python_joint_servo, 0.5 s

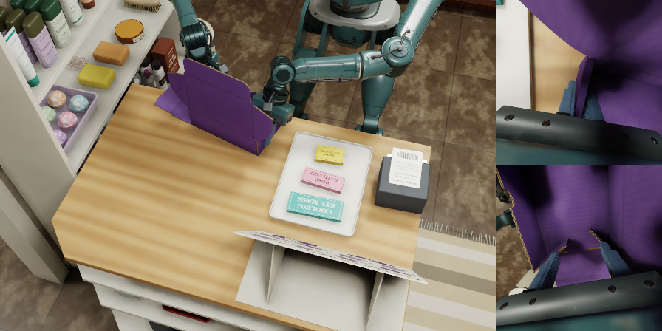R joints 86 59 -84 94 -88 88 -47, 490 -314 895, 3 9 -99, 99 -16 2, 68. L joints 75 -8 -81 61 -130 77 57, 565 -126 848, 43 -12 -89, -23 -97 1, 13. Torso joints 324. Base. Camera 1457 164 2051, -54 -21 -82, -30 95 -4
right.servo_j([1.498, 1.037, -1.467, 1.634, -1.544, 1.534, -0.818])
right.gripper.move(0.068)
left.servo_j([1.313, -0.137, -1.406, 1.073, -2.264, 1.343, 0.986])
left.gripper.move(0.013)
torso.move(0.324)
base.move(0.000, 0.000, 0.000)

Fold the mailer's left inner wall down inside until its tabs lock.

right.servo_j([1.485, 1.038, -1.477, 1.635, -1.550, 1.526, -0.826])
right.gripper.move(0.069)
left.servo_j([1.314, -0.149, -1.413, 1.053, -2.268, 1.345, 0.986])
left.gripper.move(0.004)
